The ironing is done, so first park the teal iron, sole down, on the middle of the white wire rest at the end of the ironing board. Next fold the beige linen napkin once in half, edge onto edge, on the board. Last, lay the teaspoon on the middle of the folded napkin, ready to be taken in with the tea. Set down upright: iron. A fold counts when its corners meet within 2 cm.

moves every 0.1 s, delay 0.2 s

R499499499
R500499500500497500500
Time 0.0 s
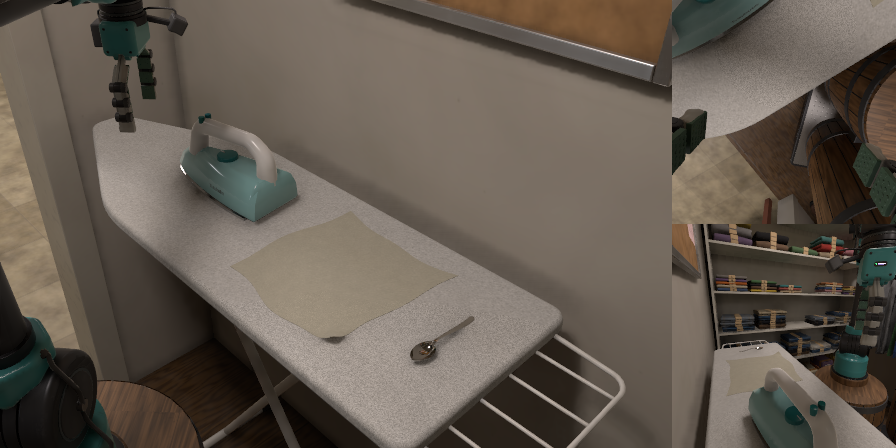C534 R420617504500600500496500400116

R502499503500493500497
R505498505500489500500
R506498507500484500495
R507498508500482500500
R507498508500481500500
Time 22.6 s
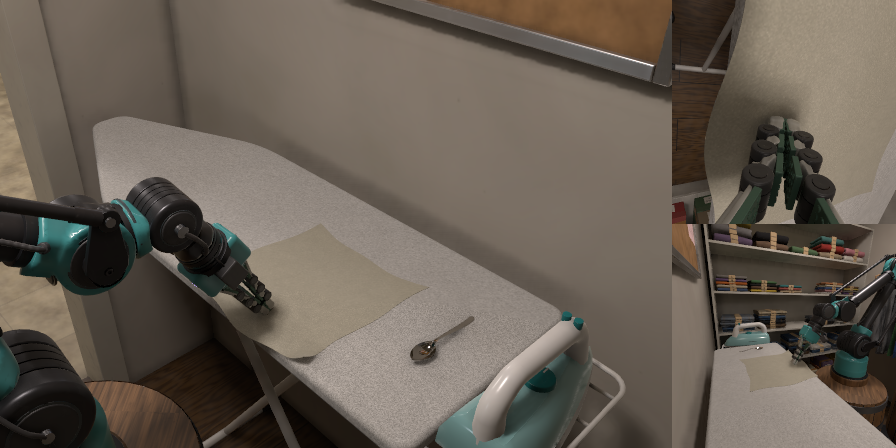C534 R471667446539585536562447558001

hold
R499493500500500500507
R498487499500500500537
R493484492
R487486485500500500540
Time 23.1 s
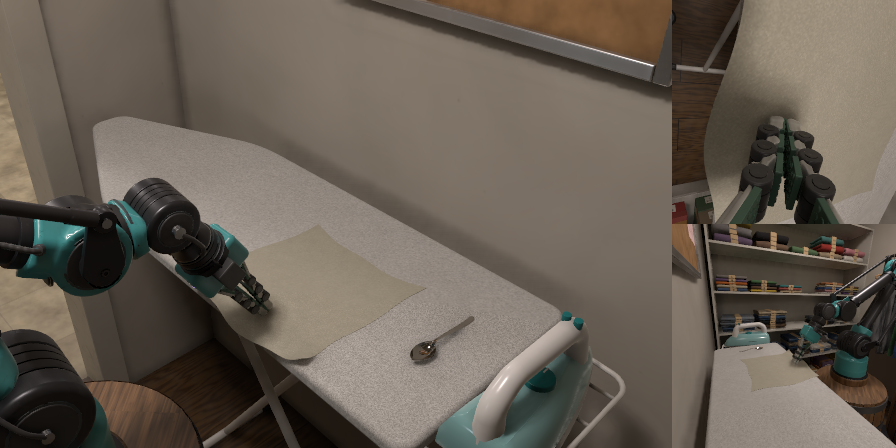C534 R470666445539585536562447558001

R484491481500500500540
R485497482500500499540
R489502487500500499537
R493503492
R497501497
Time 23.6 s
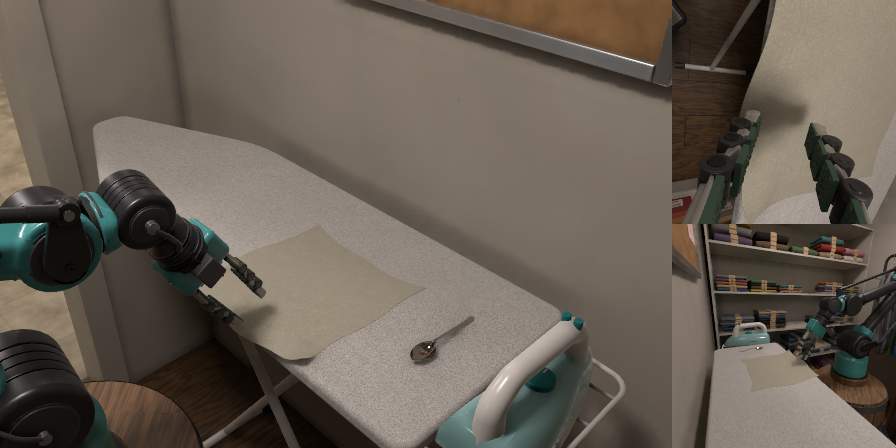C534 R464660438539585536562447558047

hold
hold
R502501502
R504504504
R506508507
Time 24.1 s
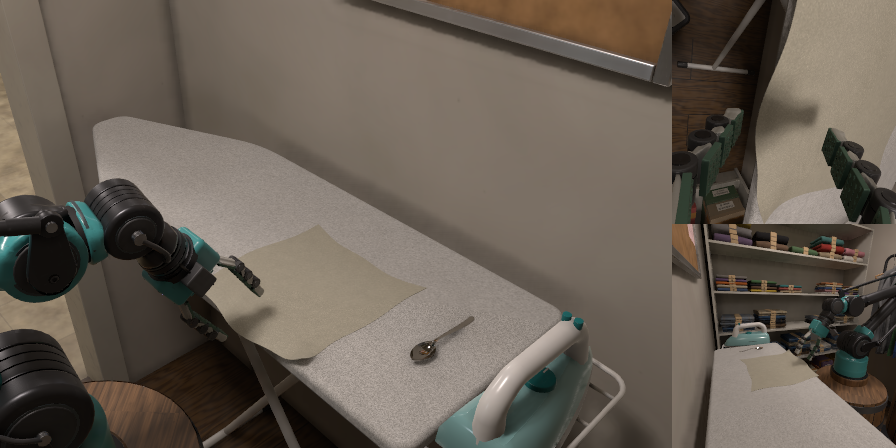C534 R463662436539585536562447558070

R508511509
R509514509
R508514508
R505511505
R503506503500500500497
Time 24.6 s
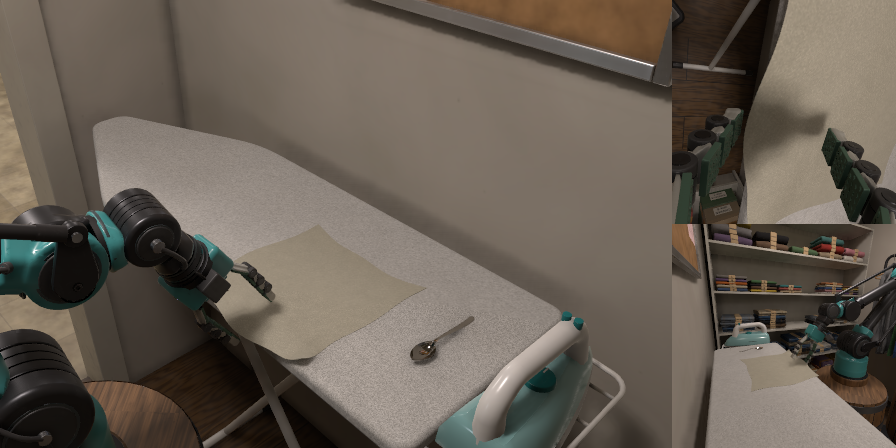C534 R467668439539585536562447558070

R501500501
R499495500500500501490
R497490498
R497487498500500500489
R496488497
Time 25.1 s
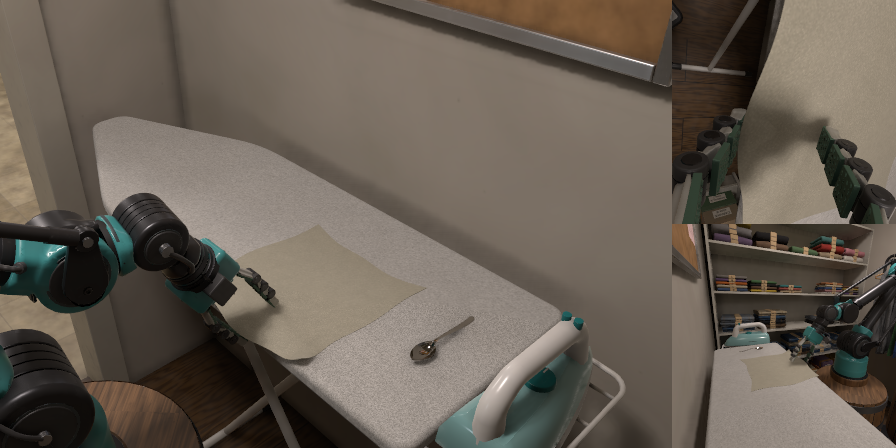C534 R468669440538585536562447558060

R496489497500500500483
R496491497
R497493498500500499480
R497495498
R497496498500500500479
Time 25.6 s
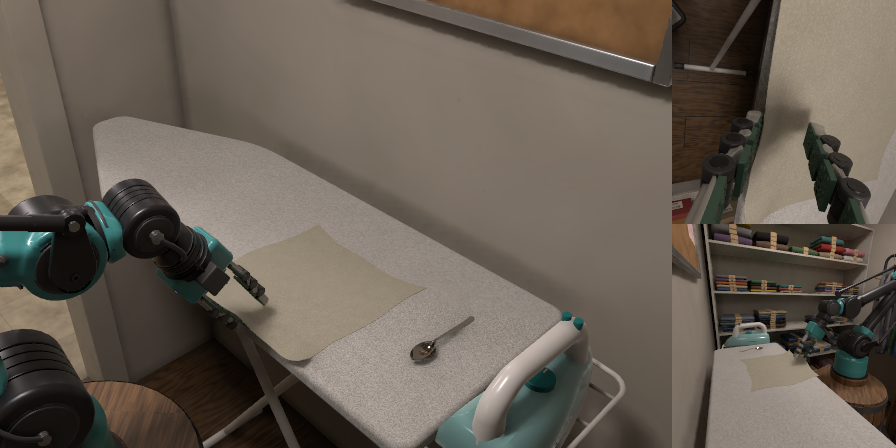C534 R466663439538585536562447558036

R496497497
R496498497500500500480
R497501497
R497503498
hold
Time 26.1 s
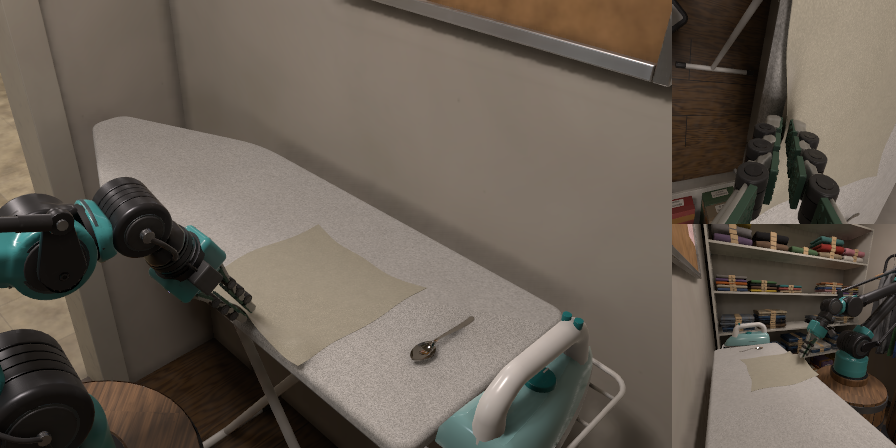C534 R464662437539585536562447558002

hold
R499501500
hold
hold
R500500501498501503500
R502499503496501505500
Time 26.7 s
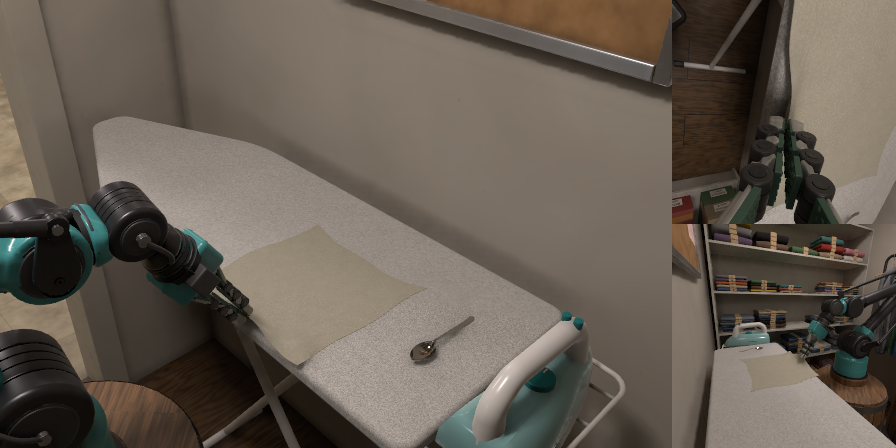C534 R464663437540584536561446558002

R506496506492500509500
R509494508490500511500
R511492510488500513500
R510491510488500513500
R509491510489500511500
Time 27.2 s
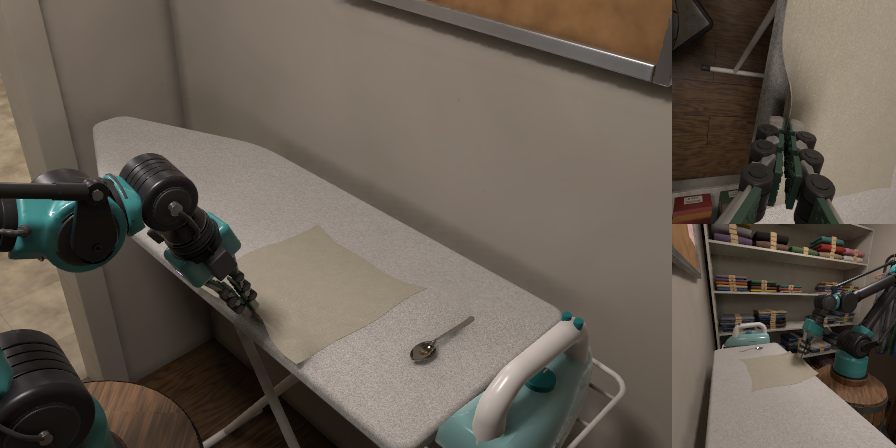C534 R466661439529592526568461562002

R508492509492500509500
R510491510493500507500
R513489512494500506500
R514487514495500505500
R515487515497500504500
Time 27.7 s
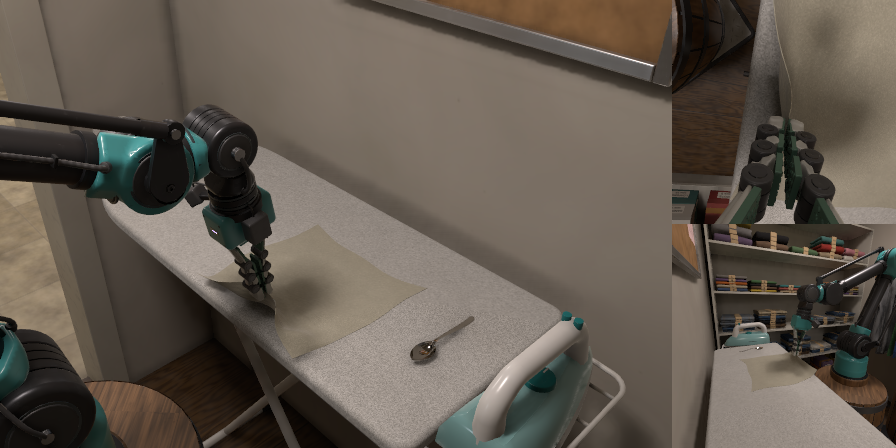C534 R472657444512599510573484567002

R517487515
R518487516501500499500
R518487517503500497500
R518487517504500495500
R518488517504500496500
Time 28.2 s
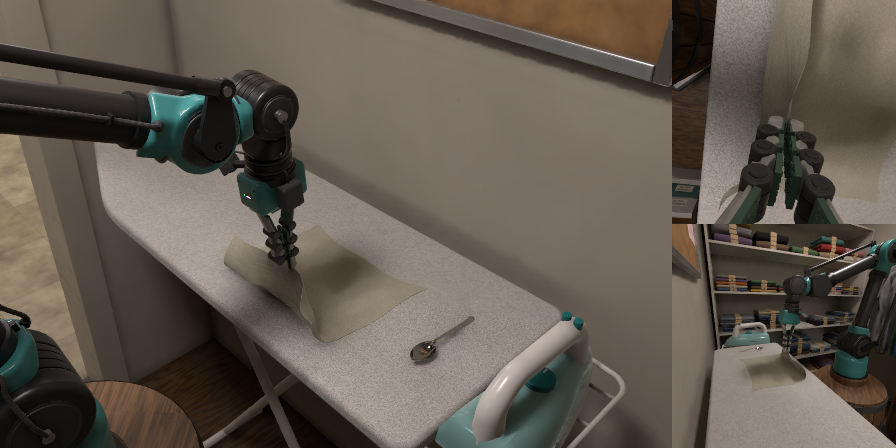C534 R481650453508599508573489567002

R518489517
R519492518501500499500
R519494518
R520496518500499499500
R520498518500498499500
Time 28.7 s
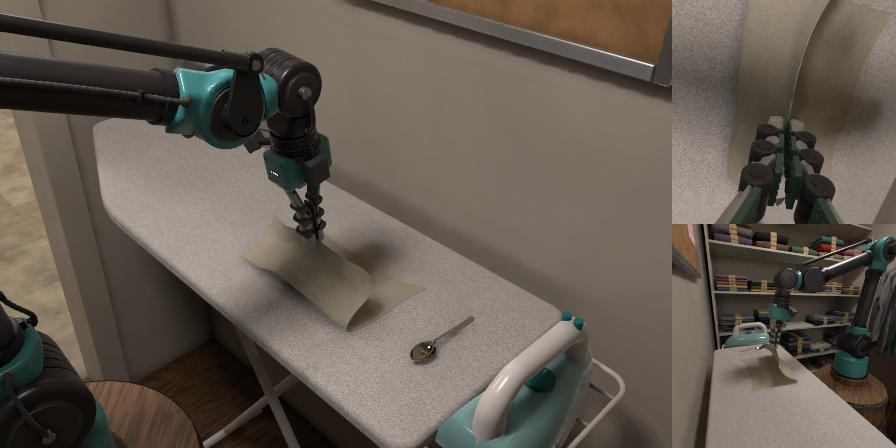C534 R491645462512599512572483567002

R520502519501497499500
R519506518502497499500
R518510517502497498500
R517512515502496498500
R514516513
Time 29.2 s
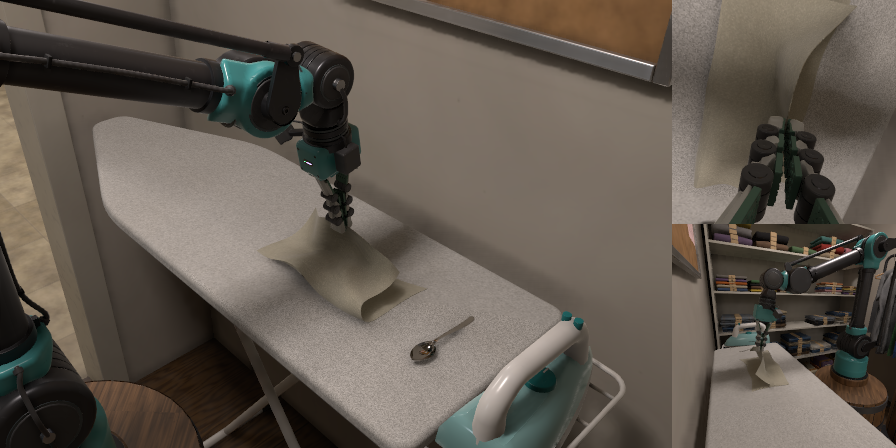C534 R502647472513598513569481570002

R512519511500498500500
R509519508498499502500
R506516506496499504500
R503511504493499506500
R502507503491500508500
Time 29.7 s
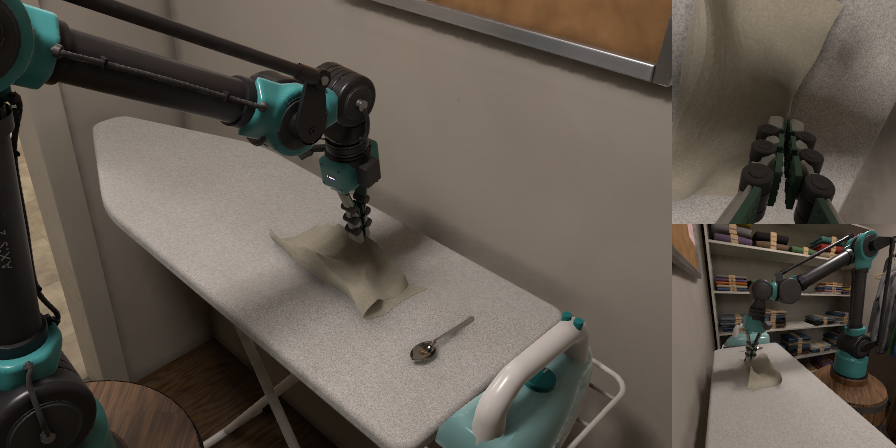C534 R509656478512598513567482572002

R502504502489500510500
R503503503487500512500
R503502504486500512500
R503502505486500512500
R503501503489500509500
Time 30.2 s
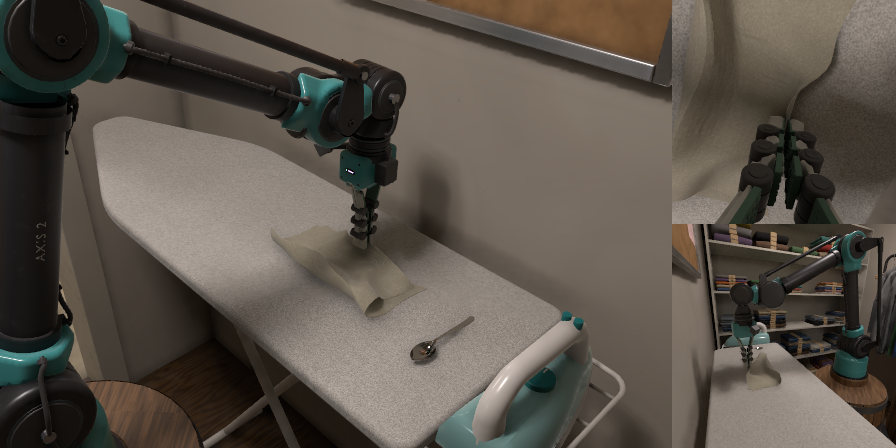C534 R511660480495600495567508574002

R502500502493500506500
R500499500497500503500
hold
hold
hold
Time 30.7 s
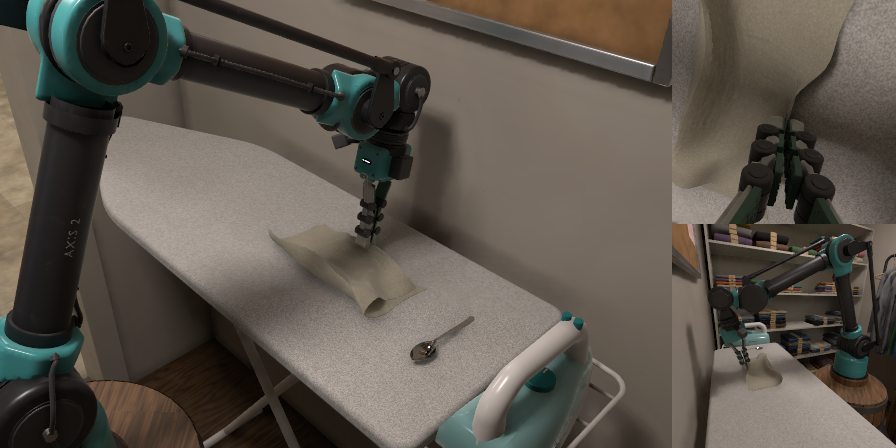C534 R512661481483597481565526571002

hold
R499498498
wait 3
R500498499500500500540
R500498499500500500540
R499499499500500500540
R499499500500500500540
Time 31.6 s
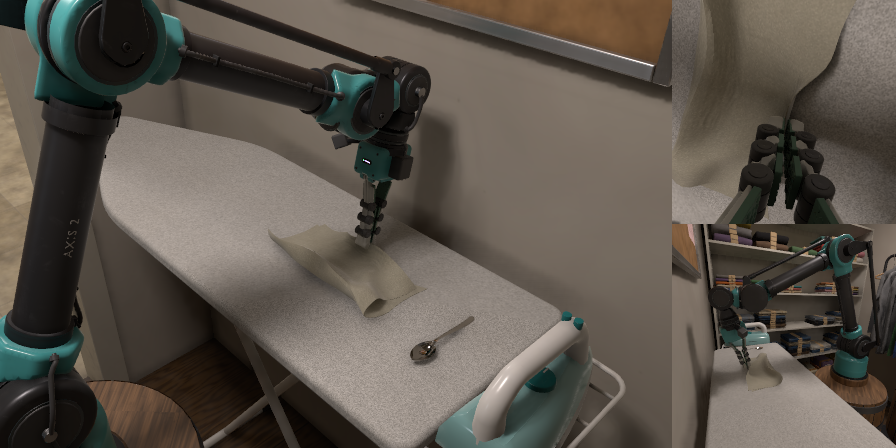C534 R512661481483597481565526571002

R499498500500500500540
R499498499500500500533
hold
hold
hold
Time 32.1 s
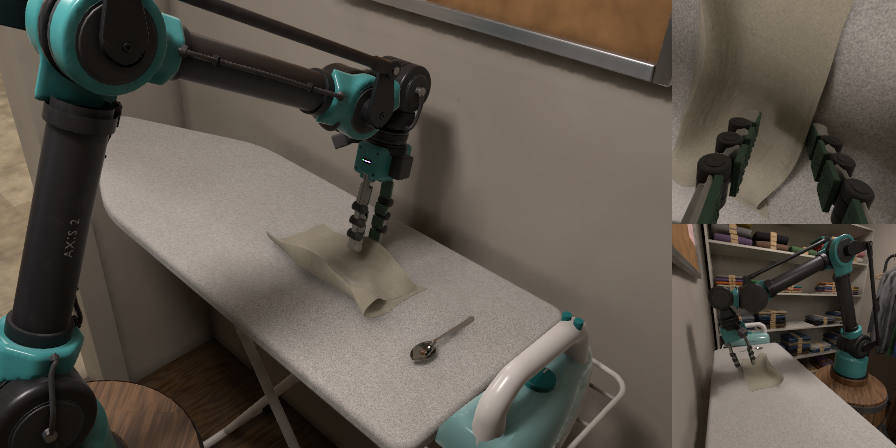C534 R512661481483597481565526571047

hold
R500497500500501500500
R500493500500503499500
R501487500500508499500
R501480500500512498500
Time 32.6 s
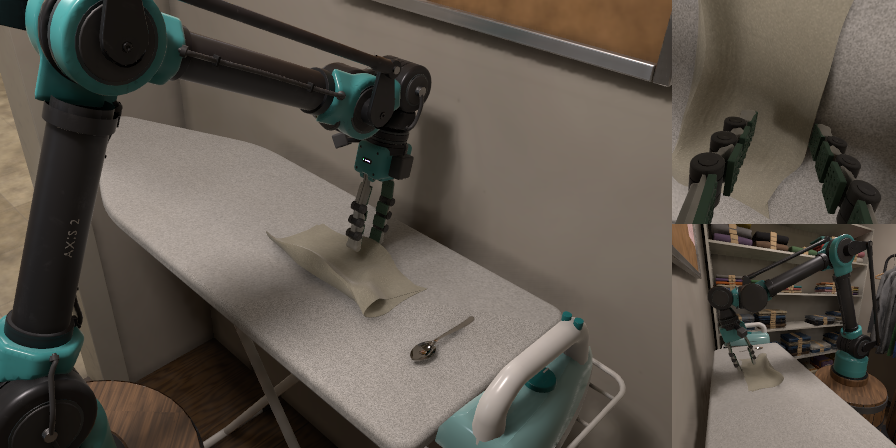C534 R512660481482597481566526571048

R503477499500515497500
R504477496500517497500
R505481491500518497500
R506485487501518496500
R507488483501518496497
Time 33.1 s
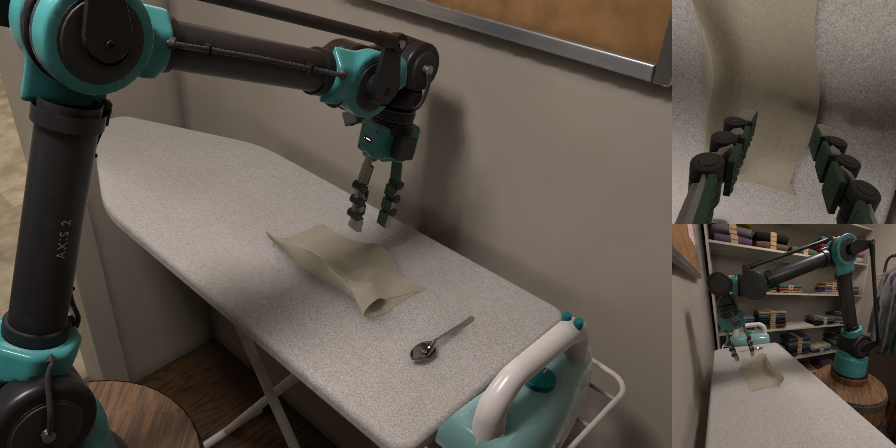C534 R514650480482597485583523551048

R508491479500517497500
R510494477500517497500
R510496476500518497500
R509497476499518497500
R509498477499517496500
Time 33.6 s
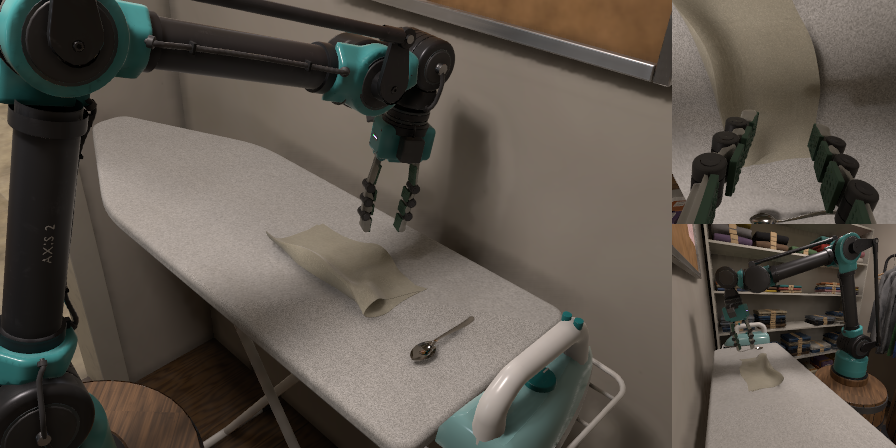C534 R519646471484598492596517522045

R509499477500517496500
R509500475500517497500
R510501475500518497500
R510502475500518496500
R510503475499517496497
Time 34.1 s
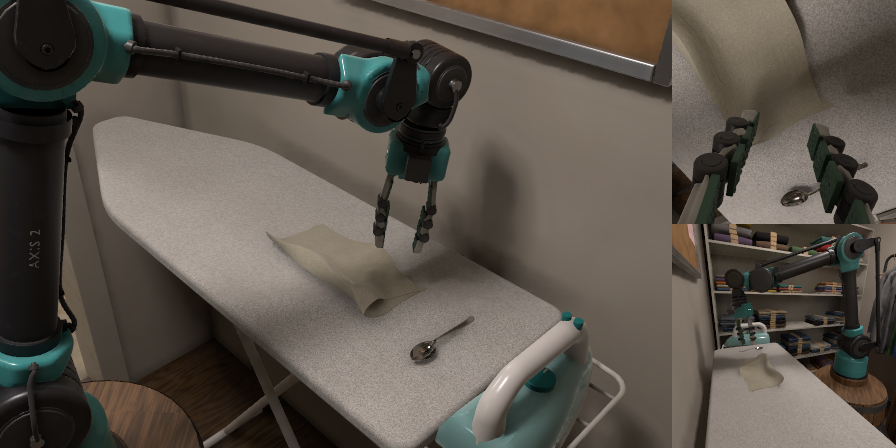C534 R524646458488599496599512490045

R510504475499517497500
R511504474500518497500
R511505472500518496500
R511507473499517496500
R511508474499517497500
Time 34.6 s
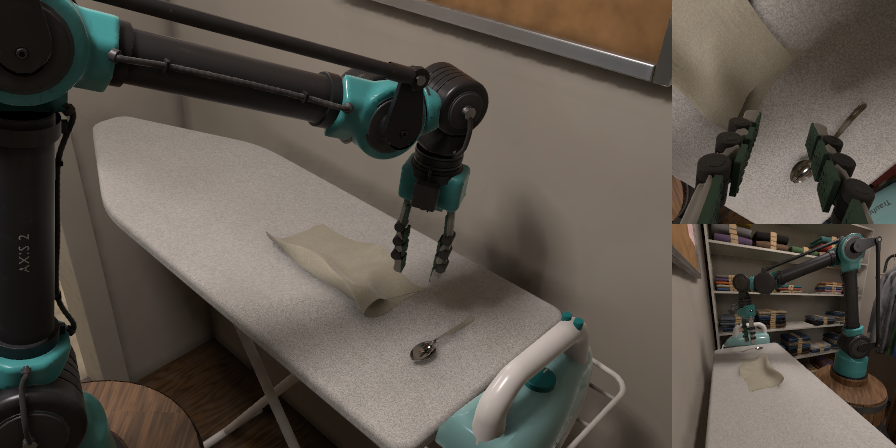C534 R530649444493600499590506458042

R510507475500517497500
R509506476500517497500
R508505480499514497500
R506503486499509498500
R502501493500505498500
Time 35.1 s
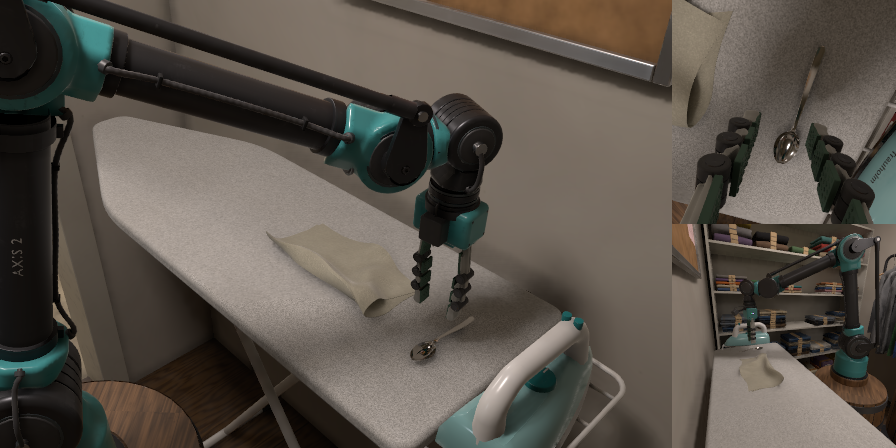C534 R536653431498600500573502432042

R500500497
hold
hold
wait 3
R499499501
hold
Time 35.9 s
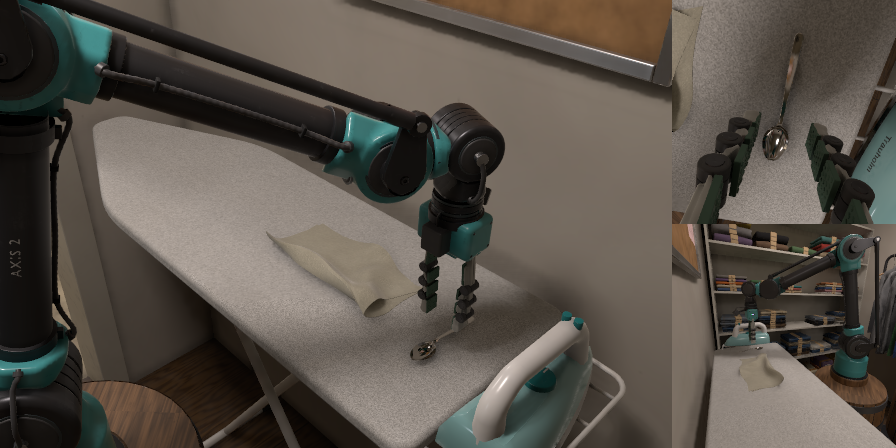C534 R537654428500600500568500427042

hold
hold
R500502500
R500507500
R499513500
R499518500
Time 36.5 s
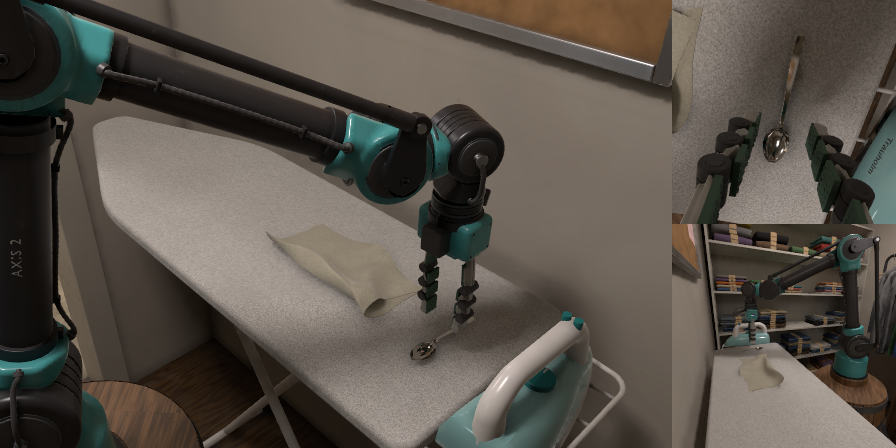C534 R537655428500600500568500427042

R499519500
R499517500
R499512500
R499509500
hold
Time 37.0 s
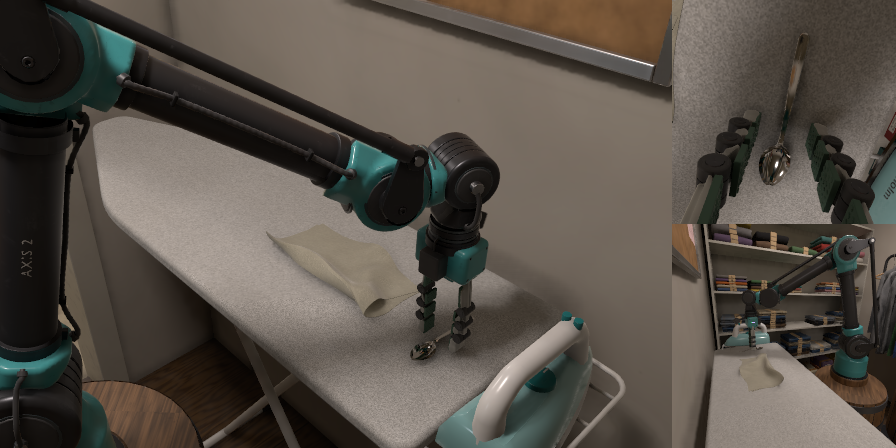C534 R537665428500600500568500427042

hold
hold
R500499500500500500460
R500499500500500500460
R499499500500500500460
hold
